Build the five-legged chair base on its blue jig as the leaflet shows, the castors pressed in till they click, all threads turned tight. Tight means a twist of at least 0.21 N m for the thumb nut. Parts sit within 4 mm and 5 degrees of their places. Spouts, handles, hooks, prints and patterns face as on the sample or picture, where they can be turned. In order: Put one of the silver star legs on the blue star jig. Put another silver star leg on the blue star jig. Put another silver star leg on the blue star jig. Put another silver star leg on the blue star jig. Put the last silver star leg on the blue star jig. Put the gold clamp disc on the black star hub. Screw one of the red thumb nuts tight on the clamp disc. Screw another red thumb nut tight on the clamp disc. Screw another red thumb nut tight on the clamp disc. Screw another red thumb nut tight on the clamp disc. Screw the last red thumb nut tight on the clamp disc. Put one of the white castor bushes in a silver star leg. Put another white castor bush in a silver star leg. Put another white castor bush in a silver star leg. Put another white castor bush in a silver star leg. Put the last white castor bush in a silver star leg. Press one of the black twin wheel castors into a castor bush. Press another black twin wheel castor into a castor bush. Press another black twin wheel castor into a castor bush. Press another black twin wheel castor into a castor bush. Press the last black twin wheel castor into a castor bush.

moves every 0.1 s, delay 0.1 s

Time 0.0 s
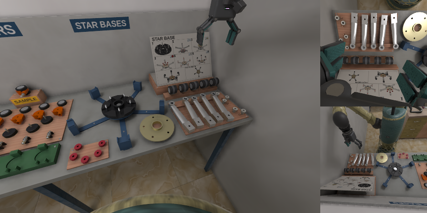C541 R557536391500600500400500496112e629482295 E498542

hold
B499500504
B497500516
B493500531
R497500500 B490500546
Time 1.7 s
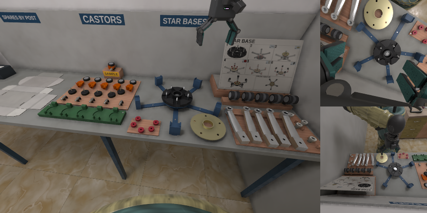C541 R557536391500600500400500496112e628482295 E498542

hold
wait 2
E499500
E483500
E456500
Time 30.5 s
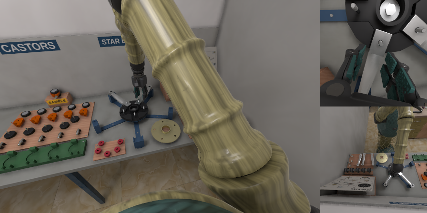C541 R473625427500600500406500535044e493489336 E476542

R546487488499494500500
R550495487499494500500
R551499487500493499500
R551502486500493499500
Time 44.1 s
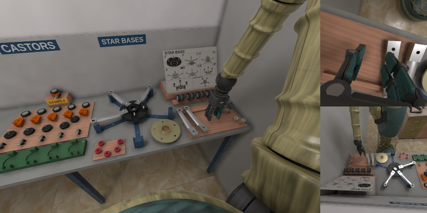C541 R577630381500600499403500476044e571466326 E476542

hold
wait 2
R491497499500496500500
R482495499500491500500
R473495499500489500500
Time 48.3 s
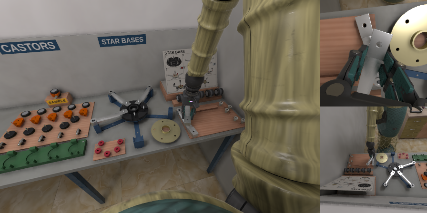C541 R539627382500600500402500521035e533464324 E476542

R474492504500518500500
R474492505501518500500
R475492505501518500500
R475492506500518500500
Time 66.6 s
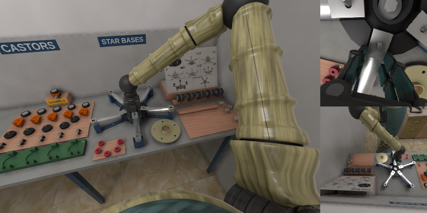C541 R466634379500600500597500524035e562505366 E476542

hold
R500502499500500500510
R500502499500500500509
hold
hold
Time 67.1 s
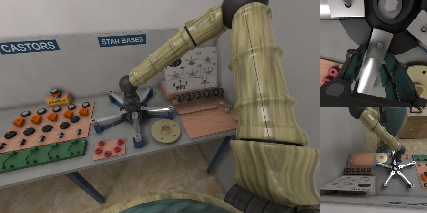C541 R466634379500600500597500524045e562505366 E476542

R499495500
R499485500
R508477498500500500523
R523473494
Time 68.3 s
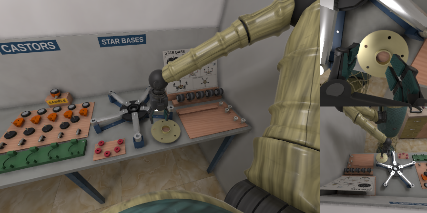C541 R503624371499600500597501524067e603502352 E476542

R513509497
R504504499
hold
hold
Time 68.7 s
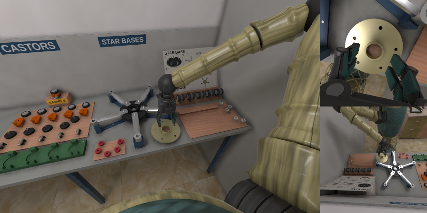C541 R510628369500600500597500524067e609504350 E476542

hold
R500508500
R500518500
R499526500e490510513
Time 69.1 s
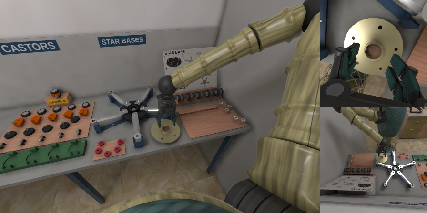C541 R510632370500600500597500524067e607505352 E476542

R500530499e489512514
R500526499e489510512
R500518499500500500500e492507509
R499508500e496504505
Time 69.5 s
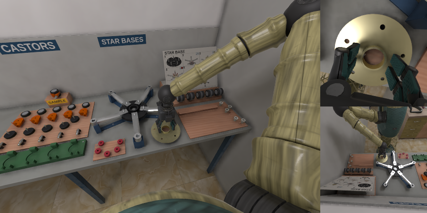C541 R510643369500600500597500524067e603509357 E476542

R500502500
hold
R500500499500500500470
hold
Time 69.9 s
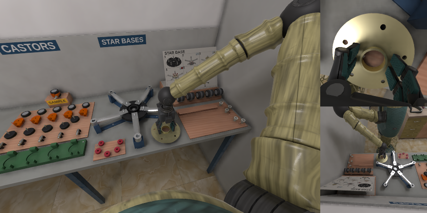C541 R510644369500600500597500524063e602510357 E476542

hold
hold
R500498500
R500490500500499500500
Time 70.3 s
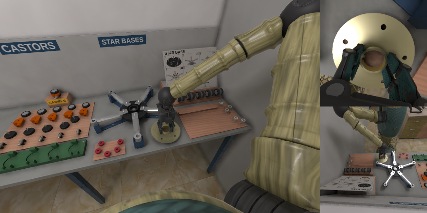C541 R510644369500600500597500524051e602510357 E476542

R499479499500497500500
R494466497500495500500e509488487
R487458495500493500500e505486486
R476459491500492500500e492483491
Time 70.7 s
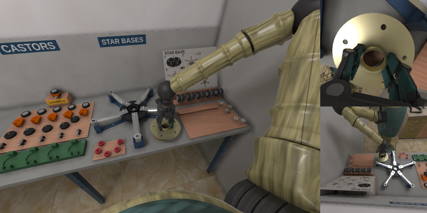C541 R509633369500600500595500530051e605507354 E476542

R466467487500492500500e477482499
R457475488500492500500e465483505
R454481492500492500500e460488508
R454481503500492500500
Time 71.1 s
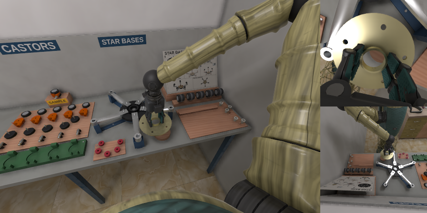C541 R493620364501600500591499541051e597499352 E476542

R457479515500492501500
R462478526500492501500
R468478534500493501500
R473479538500493500500e484508511
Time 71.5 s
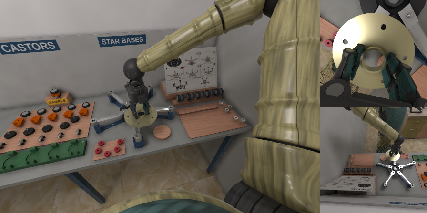C541 R476611372501600500585499552051e581496356 E476542

R476479541500492500500
R479482544500492500500
R481487544501492501500
R481500542501492501500
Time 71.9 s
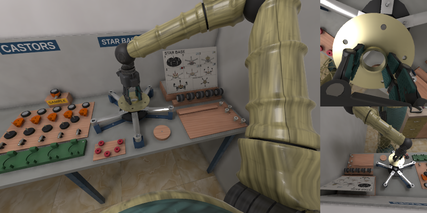C541 R465602391501600499578500562051e574500361 E476542

R484515537501492500500
R490531524501492500500e485522516
R496539510501493500500e492523515
R500533501501494501500
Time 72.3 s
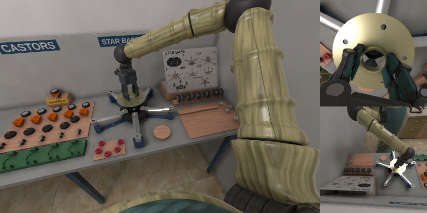C541 R460612404501600499570500571051e566508367 E476542

R501521498501495501500
R500510498500497500500
hold
hold
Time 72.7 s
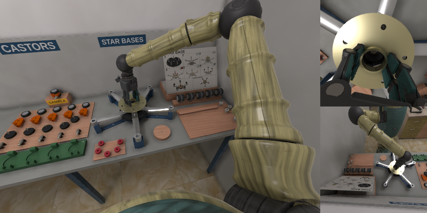C541 R459620404500600499565500576051e564513371 E476542

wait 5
R500498499
hold
R500499499
hold
R500503500
R500509500
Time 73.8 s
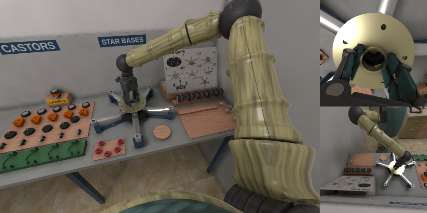C541 R460620404500600499565500576051e564513371 E476542

R500512500
R500510500
R500507499
R500508499
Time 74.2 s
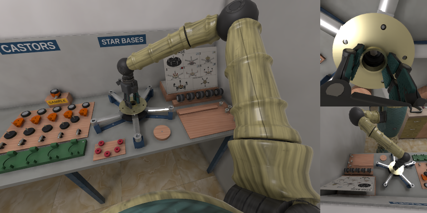C541 R460625404500600499565500576051e563515372 E476542

R500509499
R500510500
R500508500
hold
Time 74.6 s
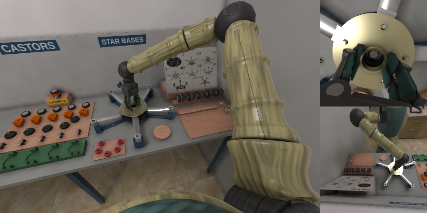C541 R460629404500600499565500576051e562516373 E476542

R500500499
hold
hold
R500500500500500500517
hold
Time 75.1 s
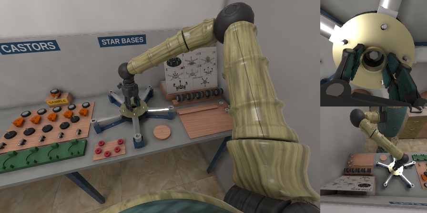C541 R460630404500600499565500576051e561517373 E476542

hold
hold
R499495499500501500500
R499486498500503500500
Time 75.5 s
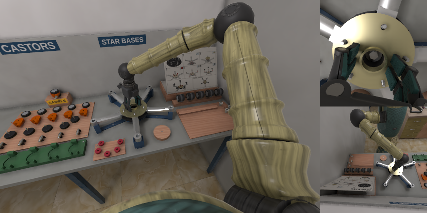C541 R460630404500600499566500576068e562516373 E476542

R497480488500507500471e503488493
R494480471501512500500e500482490
R491486458501516500500
R488494451500517500500
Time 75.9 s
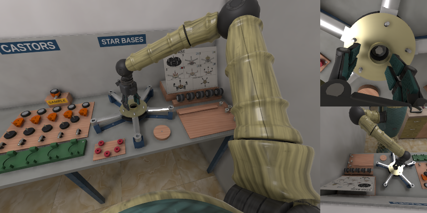C541 R458623398500600500573500568056e562511370 E476542

R488501450499516500500
R489504450499516500500
R489506450500517500500
R488508449500517500500e473483488
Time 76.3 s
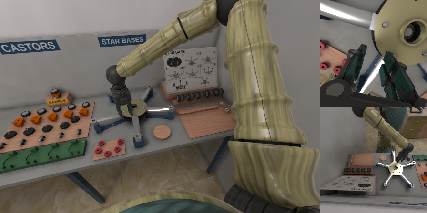C541 R453623374500600500590500544039e551498362 E476542

R489511452499516500500
R491516457499516500500
R493518467499515500500
R495518480499513500500
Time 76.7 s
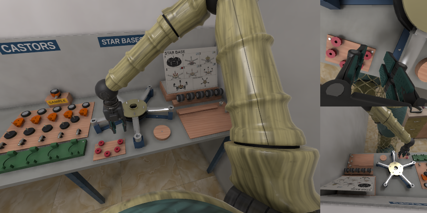C541 R449629353501600500598499520039e538493357 E476542

R498513492500508500500
R500506498500503500500
hold
hold
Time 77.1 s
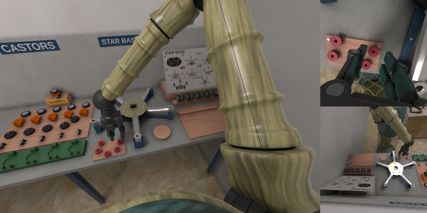C541 R448634350501600500599499510039e534492356 E476542

R500507500
R500516500
R499523501
R499526501e486514508
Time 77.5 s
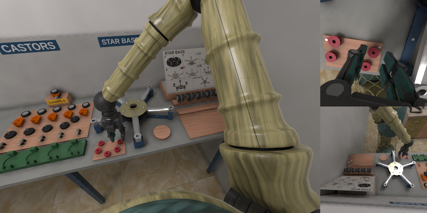C541 R448638350501600500599499510039e530495358 E476542

R500523500
R501516500
R500508499
hold
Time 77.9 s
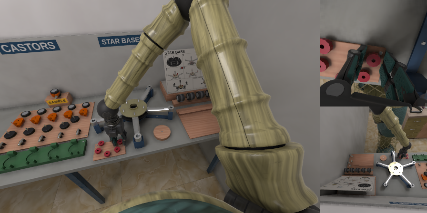C541 R448647350501600500599499510039e526499360 E476542

hold
R500499501500500500478
hold
hold
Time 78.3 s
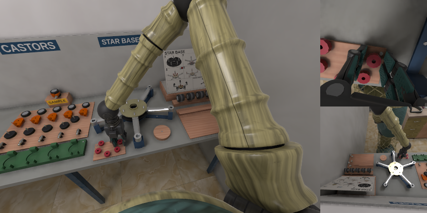C541 R448647350501600500599500510028e526499360 E476542

hold
R500499499
R500491500500499500500
R500481502500498500500
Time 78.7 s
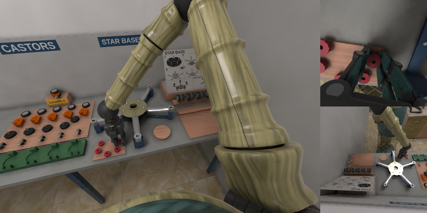C541 R448647350501600500599499510026e526499360 E476542

R502470509500496500500
R505464518500494500500
R508465529500493500500
R510472537500493500500e539505508
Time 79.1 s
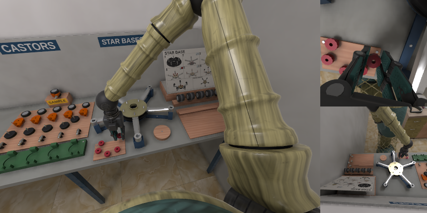C541 R449635355500600500599500517026e536495359 E476542

R511478543499494500500
R512482546500494500500
R512485547500494500500
R512487547501494500500
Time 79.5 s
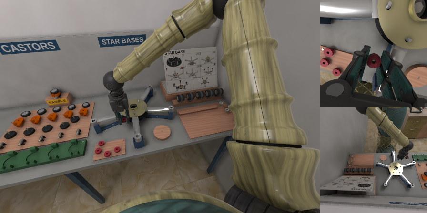C541 R454624375500600499596500528026e555500363 E476542

R512489547501493500500
R512489547501493499500e516514508
R512490547501494499500
R512491547500494500500
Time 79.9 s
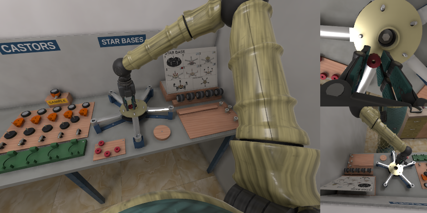C541 R460618397500600499593500537026e562506367 E476542

R511492545500494500500
R510496541501494500500
R507501530501494500500
R505504518501492500500
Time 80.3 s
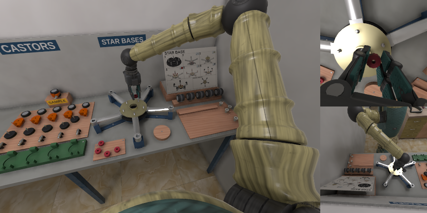C541 R465616416500600499589501546026e565511370 E476542

R502503508501478500500e506513506
R500500502500465500500e509515506
R500500500500474500500
hold
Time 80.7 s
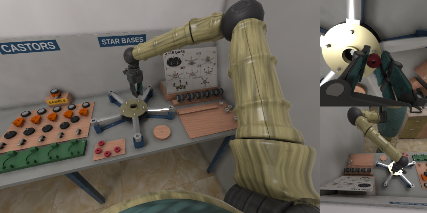C541 R466617419500600499567500574026e567516372 E476542

hold
hold
R499505500
R499511500
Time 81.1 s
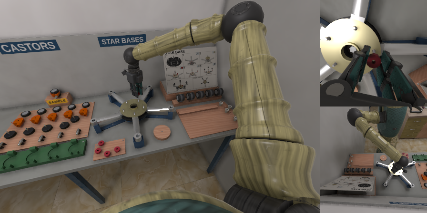C541 R466617419500600499564500576026e568516372 E476542

R498514500
R499514500
R499512500
R499510500
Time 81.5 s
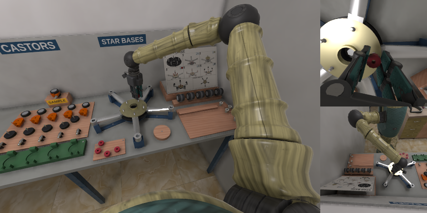C541 R465623420500600499565500576026e566519373 E476542

R500510499
R500510499501503500500
R500506500501522500500e496498500
R500506500500542500500
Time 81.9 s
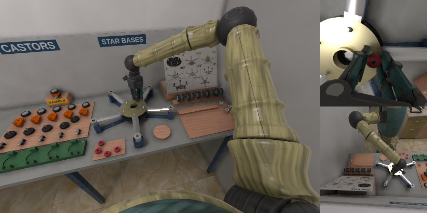C541 R465626420500600500566500575026e565519374 E476542

R500505500499551500500
R500499500500552500500
R500498500501553500500e486482492
R500498500501553500500
